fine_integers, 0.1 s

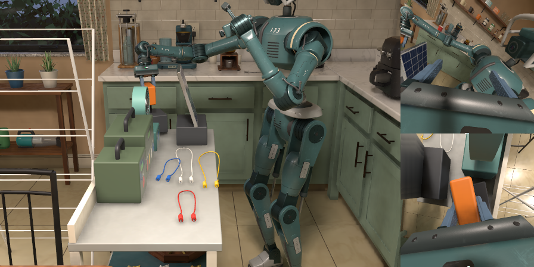R 575 -323 1014, 0 42 -91, 100 -3 -1, 40. L 336 119 1335, -37 -92 -13, -88 29 38, 110. Base. Camera 1135 1720 1494, -35 -88 -31, -93 38 0
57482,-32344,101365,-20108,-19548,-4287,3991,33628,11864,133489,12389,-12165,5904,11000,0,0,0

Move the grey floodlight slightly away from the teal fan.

57455,-32539,101841,-19935,-19598,-4335,11,33361,12031,133539,12370,-12180,5929,11000,-1,4,0
